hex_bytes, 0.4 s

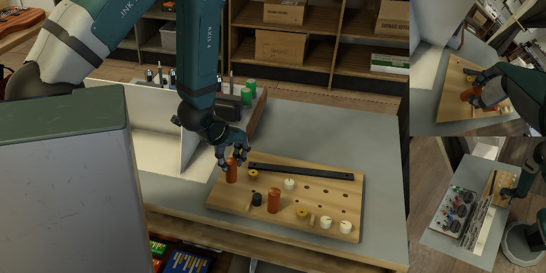R 47 647 773, 0 100 0, 77 0 64, 23, tips 15 28 124, 23 66 125, 7 67 125. Base. Camera 767, -2 59 81, 100 3 0

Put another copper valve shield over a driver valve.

AE7ABF5A97FB7F966AE97800800800800800800800800800800800800
